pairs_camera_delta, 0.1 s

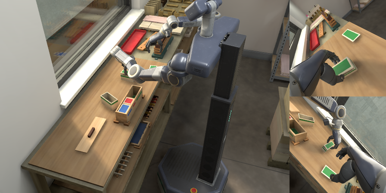R 69 -315 2061, 2 77 64, -100 -3 6, 63, tips 15 8 124, 23 86 125, 6 85 125, -10 40 66, -21 39 60. L -120 -176 2139, 2 81 58, -39 54 -74, 41, tips 15 -18 124, 24 -74 125, 6 -74 125, -10 -43 56, -22 -42 51. Base. Camera 2117, -2 -77 -64

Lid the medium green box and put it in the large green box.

R: position x=+0 y=+0 z=+0 rotation rx=+0.1 ry=+0.0 rz=+0.0 grip=+1 thumb thumb_x=+0 thumb_y=+0 thumb_z=+0 index index_x=+0 index_y=+0 index_z=+0 middle middle_x=+0 middle_y=+0 middle_z=+0 ring ring_x=+0 ring_y=+0 ring_z=-1 little little_x=+0 little_y=+0 little_z=+0 | L: position x=+0 y=+3 z=+3 rotation rx=+2.2 ry=+0.0 rz=-0.1 grip=-15 thumb thumb_x=+2 thumb_y=-22 thumb_z=-5 index index_x=-1 index_y=+12 index_z=-2 middle middle_x=-1 middle_y=+12 middle_z=-3 ring ring_x=+0 ring_y=+0 ring_z=+0 little little_x=+0 little_y=+0 little_z=+0
